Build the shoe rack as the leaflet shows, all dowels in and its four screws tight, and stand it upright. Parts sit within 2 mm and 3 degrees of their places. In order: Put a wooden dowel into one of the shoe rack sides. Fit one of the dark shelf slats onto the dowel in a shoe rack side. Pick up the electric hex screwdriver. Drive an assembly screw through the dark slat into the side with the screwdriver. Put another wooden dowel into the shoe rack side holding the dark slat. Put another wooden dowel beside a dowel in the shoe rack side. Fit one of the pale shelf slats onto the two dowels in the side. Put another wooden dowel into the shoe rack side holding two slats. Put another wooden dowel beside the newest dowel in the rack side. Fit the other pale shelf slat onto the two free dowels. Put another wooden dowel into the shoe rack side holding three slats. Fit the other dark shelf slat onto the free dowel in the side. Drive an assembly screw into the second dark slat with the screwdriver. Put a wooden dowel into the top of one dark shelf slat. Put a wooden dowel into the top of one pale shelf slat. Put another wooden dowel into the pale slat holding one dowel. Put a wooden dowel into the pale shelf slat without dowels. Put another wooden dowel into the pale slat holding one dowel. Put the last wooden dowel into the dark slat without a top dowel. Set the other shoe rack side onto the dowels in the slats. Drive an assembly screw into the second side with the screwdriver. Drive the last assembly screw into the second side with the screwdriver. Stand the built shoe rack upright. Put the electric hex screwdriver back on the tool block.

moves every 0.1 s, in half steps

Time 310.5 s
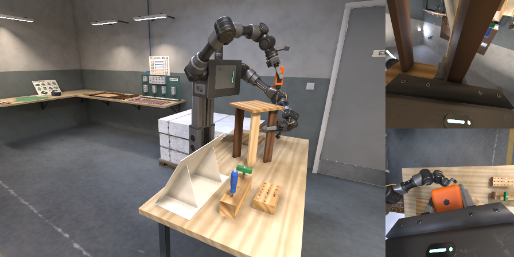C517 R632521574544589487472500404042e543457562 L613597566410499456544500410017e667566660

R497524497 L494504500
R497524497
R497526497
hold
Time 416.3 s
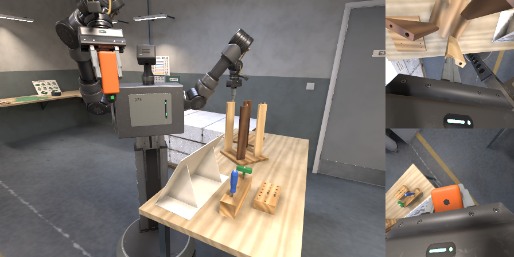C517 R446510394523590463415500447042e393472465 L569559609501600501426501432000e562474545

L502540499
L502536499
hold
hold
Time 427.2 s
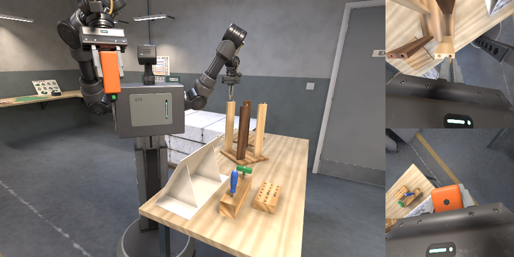C517 R447510394523590463415500447042e393472465 L562554605500600499402500479006e553469540

hold
L500500500
hold
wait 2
L499506503
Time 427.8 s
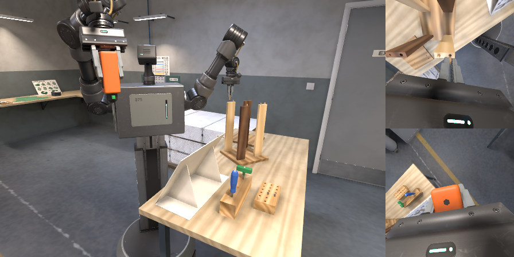C517 R447510394523590463415500447042e393472465 L562554605500600500402500478006e553469540

L499512503
L499514503
L499512503
L499514503
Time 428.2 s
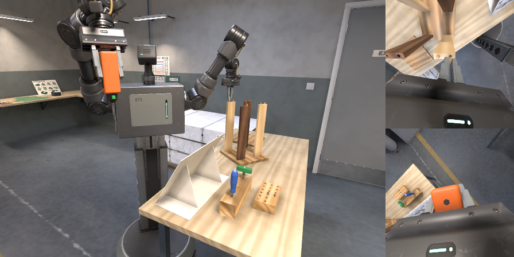C517 R447510394523590463415500447042e393472465 L562557605500600500402500478006e555470541

L498516501
L498514501e502500506
L500510500
L500506500
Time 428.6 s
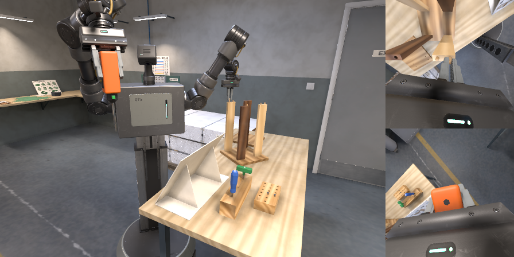C517 R447510394523590463415500447042e393472465 L562559605500600500402500478006e555470542

L501506502
L501506502
hold
hold
hold
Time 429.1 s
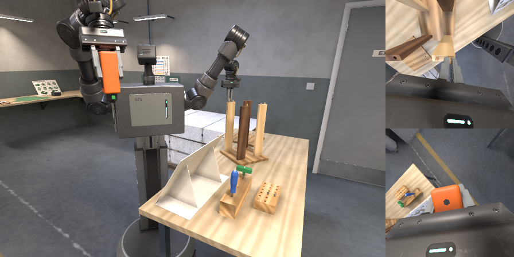C517 R447510394523590463415500447042e393472465 L562560605500600500402500478006e556470542

L501508502
L501512502
L501508502
L503504501498500501510
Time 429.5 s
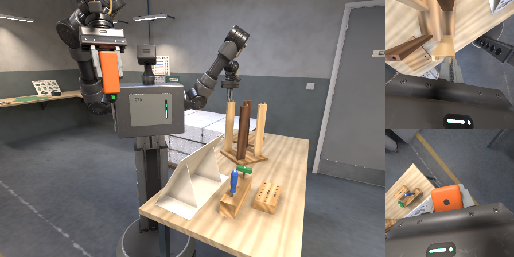C517 R447510394523590463415500447042e393472465 L561560605500600500402500478006e556470542

L503502501498500501509
hold
hold
L498496501
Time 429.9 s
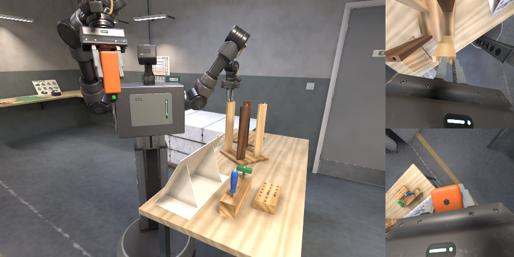C517 R447510394523590463415500447042e393472465 L562561605500600499402500478015e556470543

L498490501
L498486501
L500486500
L501488502
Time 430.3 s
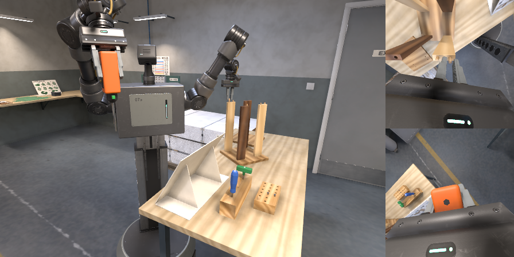C517 R447510394523590463415500447042e393472465 L562559605500600499402500478015e555470542

L501488502
L498488501
L498492501
hold
